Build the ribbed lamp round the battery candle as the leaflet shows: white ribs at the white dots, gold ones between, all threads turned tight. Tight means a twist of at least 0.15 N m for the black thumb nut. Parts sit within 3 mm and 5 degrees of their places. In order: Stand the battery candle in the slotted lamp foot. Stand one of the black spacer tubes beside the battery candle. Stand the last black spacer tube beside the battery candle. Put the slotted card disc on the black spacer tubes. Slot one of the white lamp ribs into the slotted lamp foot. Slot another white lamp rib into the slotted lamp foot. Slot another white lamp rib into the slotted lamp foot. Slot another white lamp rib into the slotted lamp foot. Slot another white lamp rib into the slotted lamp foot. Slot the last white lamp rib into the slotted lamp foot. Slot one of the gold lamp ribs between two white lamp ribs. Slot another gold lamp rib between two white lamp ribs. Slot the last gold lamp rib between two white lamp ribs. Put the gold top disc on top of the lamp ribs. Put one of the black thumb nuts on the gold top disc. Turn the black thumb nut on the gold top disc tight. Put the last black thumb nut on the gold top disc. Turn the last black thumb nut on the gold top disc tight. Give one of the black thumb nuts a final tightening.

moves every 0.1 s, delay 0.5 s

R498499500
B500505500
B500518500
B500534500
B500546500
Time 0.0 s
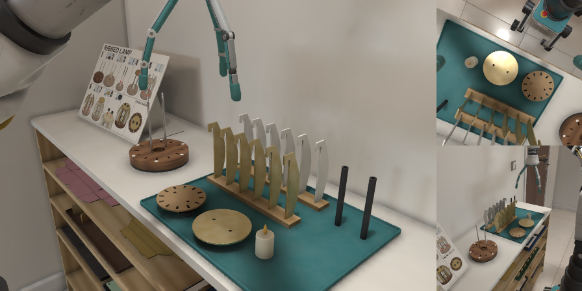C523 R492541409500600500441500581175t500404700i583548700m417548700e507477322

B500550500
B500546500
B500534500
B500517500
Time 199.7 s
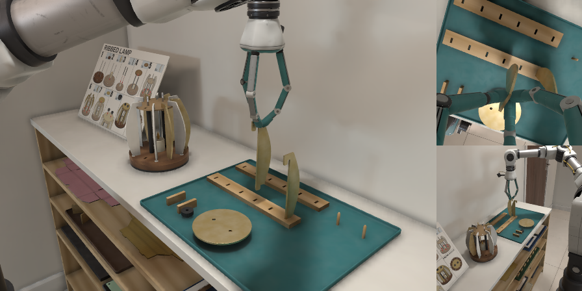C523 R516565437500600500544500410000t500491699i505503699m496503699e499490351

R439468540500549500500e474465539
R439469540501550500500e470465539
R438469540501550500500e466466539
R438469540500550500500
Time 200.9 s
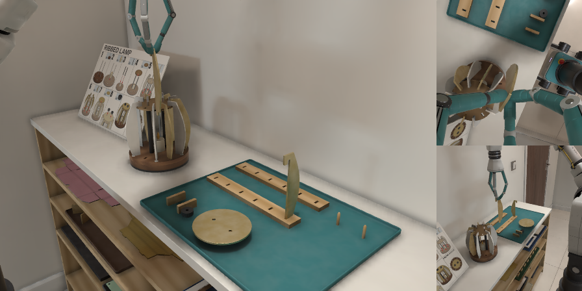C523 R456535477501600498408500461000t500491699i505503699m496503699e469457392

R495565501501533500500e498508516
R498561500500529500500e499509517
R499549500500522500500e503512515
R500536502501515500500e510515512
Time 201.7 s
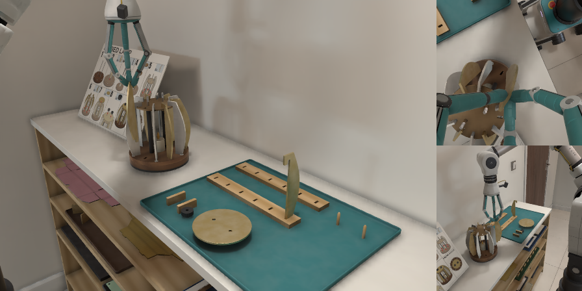C523 R444566485500600498408501538000t500491699i505503699m496503699e461458406

R498499500500500499500
hold
hold
R502500506
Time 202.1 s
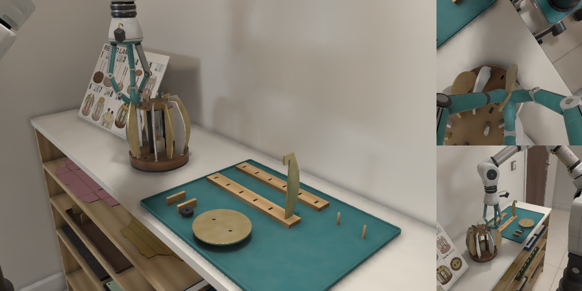C523 R444571486500600498411501545000t500491699i505503699m496503699e464462407

R506500512
R507500514
R507500513
R503500508
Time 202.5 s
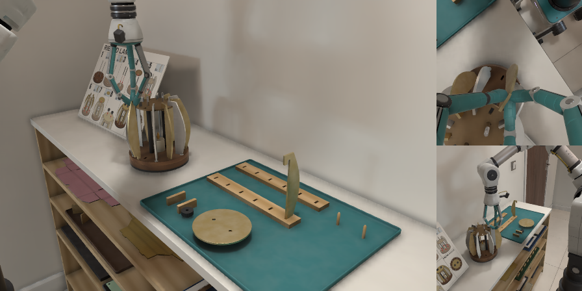C523 R444571485501600498411501545000t500491699i505503699m496503699e464461407

R501501504
R499504501
R499506501
hold
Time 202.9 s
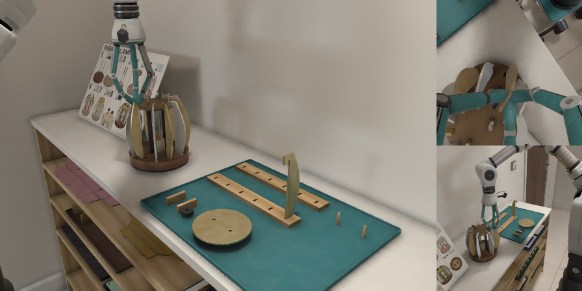C523 R446572489501600498411502545000t500491699i505503699m496503699e464464410

R499503501
R500501500
R501500500
hold
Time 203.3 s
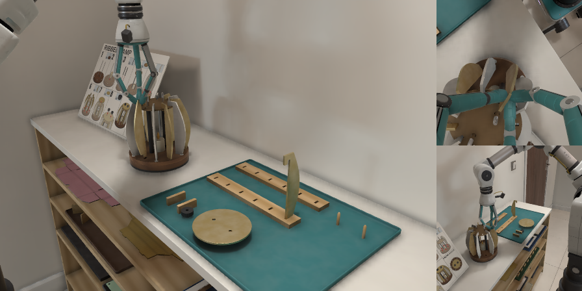C523 R447573490501600498411501545000t500491699i505503699m496503699e464465411

R500499501m514492493
hold
hold
Rm514491493
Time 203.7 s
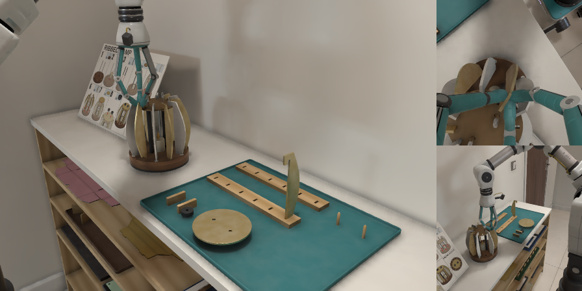C523 R447574491501600498411502545000t500491699i505503699m496503699e465465411

hold
hold
R499499500
R499500500
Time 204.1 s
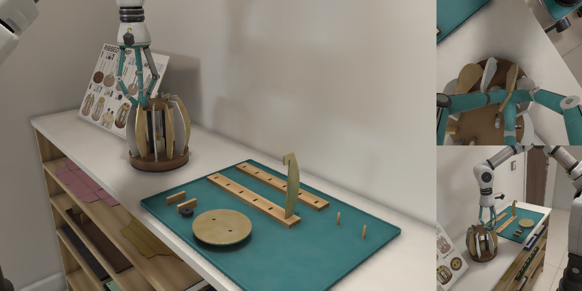C523 R448574491501600498411501545000t500491699i505503699m496503699e465465411

R499502500
hold
R499502500
hold
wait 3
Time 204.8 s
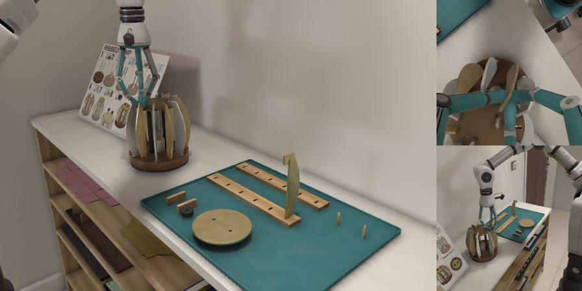C523 R448574491501600498411501545000t500491699i505503699m496503699e465465411

hold
R498500501
hold
hold
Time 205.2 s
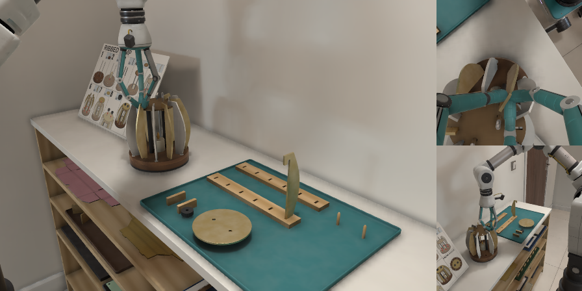C523 R448575491501600498411501545000t500491699i505504699m496503699e465466412

hold
R499500500
R499501500
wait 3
Rt500509497i489493495m511493495
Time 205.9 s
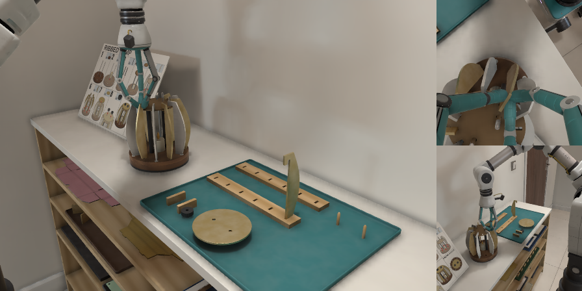C523 R448575491501600498411501545000t500491699i505504699m496503699e465466412

Rt500503499i496498498m504498498
Rt500499500i501500500m499500500
Rt500499500i501500500m499500500
Rt500498500i502500500m499501500
Rt500498500i502501500m498501500
Rt500495500i505503500m494503500
Ri505503500m494503500
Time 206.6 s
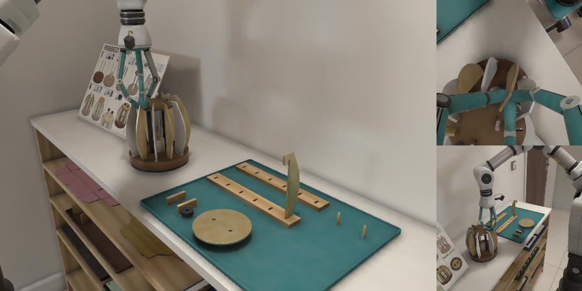C523 R448576491501600498411501545002t500491699i505504699m496504699e465466412

Rt500498500m495502500
Rt500501500
R498498500t500501500i501500500
R498490500m499500500
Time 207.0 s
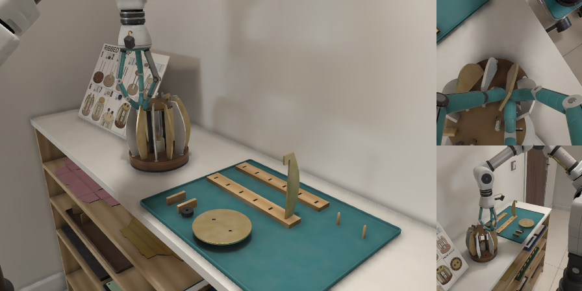C523 R448576491501600498411501545009t500487699i508506699m493506699e465466412

R499482500
R503480497500498500500
R508483492500494500500
R518488484500487500500
R527491477500480500500
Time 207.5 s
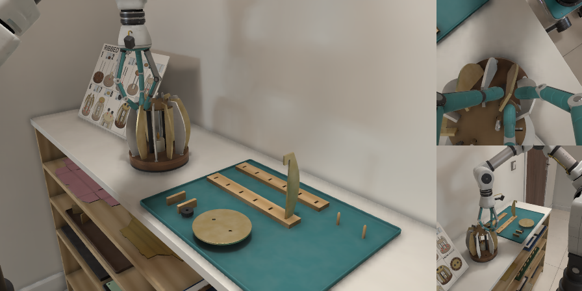C523 R448575491501600498411502545016t500485699i512508699m488508699e465466412

R538493468499471500500
R545494461499463501500
R551495457499456501500
R554496454500451501500
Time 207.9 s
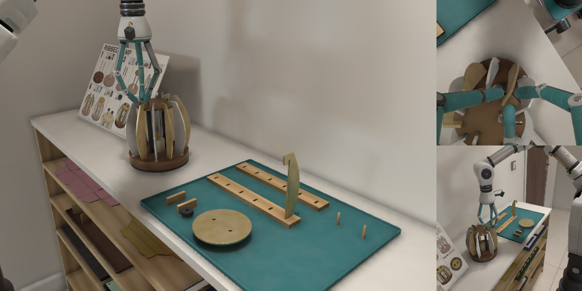C523 R450569489501600498409501541017t500485699i513508699m487508699e467464407

R555496454500447500500e534520446
R555496453500445500500
R555496453499444499500
R555496453499443500500
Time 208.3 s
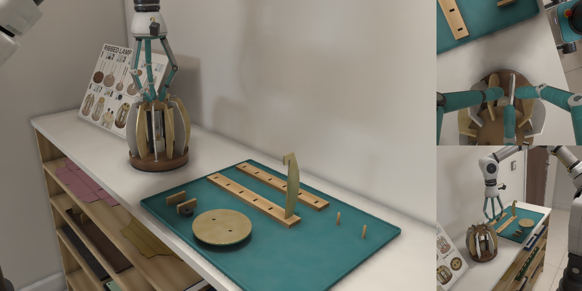C523 R463567478500600499400501507017t500485699i513507699m487508699e479467393

R555496453499442500500
R555496453499442500500e515525451
R555495453499443500500e511523454
R554495453500444499500e508523457
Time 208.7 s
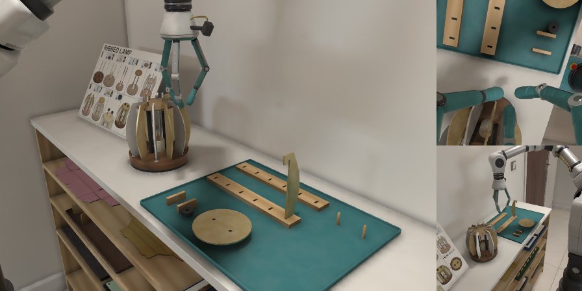C523 R483566462500600500415500447017t500485699i513507699m487508699e490474373

R554496454500447499500e506523460
R554497454500449499500e504522464
R550501457499455500500e503520470
R544505461499461500500e502518475
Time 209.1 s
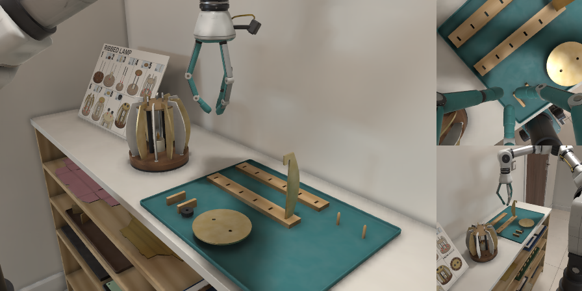C523 R502565446500600500467499406017t500485699i513507699m487508699e496483356

R534512470499469499500
R524517479500476499500
R513520489500485499500
R505518496500492500500
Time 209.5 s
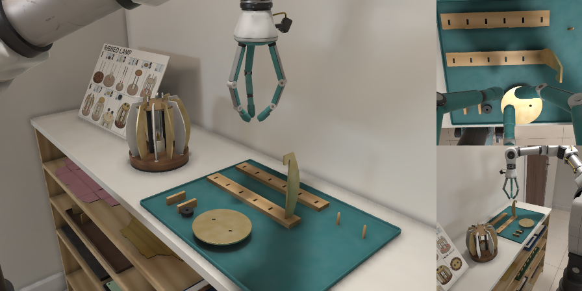C523 R522564431500600500528500404017t500485699i513507699m487508699e498490343

R500512499
hold
hold
hold
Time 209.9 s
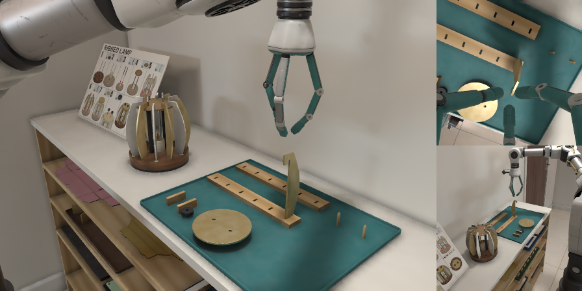C523 R533569421500600500560500420017t500485699i513507699m487508699e498496338

R499506501500499499500t500498500i502501500m499501500
R500514502
R499518501499499499500t500499500
R499517501
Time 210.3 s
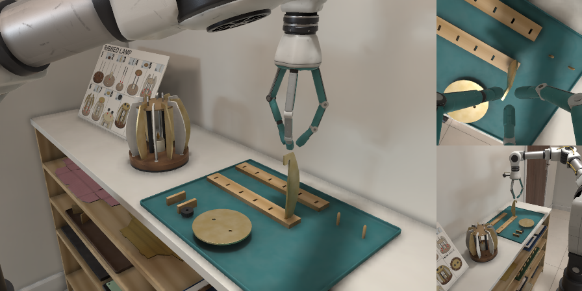C523 R534573420500600500563500423017t500485699i513507699m487508699e499497338

R498510501
hold
hold
hold
